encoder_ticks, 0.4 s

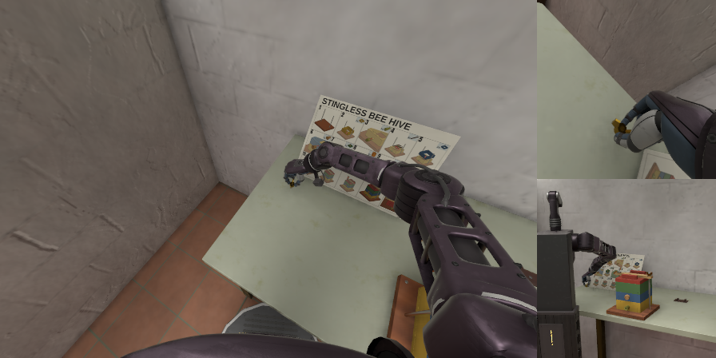R joints 69 23 -98 57 114 -39 -55, 569 -43 42, 0 0 -100, 32 95 0, 6, tips 13 25 104, 13 51 105, 5 37 58, -8 34 52, -17 33 47. Torso joints 750. Base. Camera 126 5 643, 60 5 -80, 8 -100 0
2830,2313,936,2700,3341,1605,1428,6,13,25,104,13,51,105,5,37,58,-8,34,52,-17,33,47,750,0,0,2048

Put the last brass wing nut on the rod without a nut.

2940,2361,888,2823,3338,1591,1536,0,13,30,103,14,45,103,5,37,57,-8,35,50,-17,34,46,749,0,0,2048
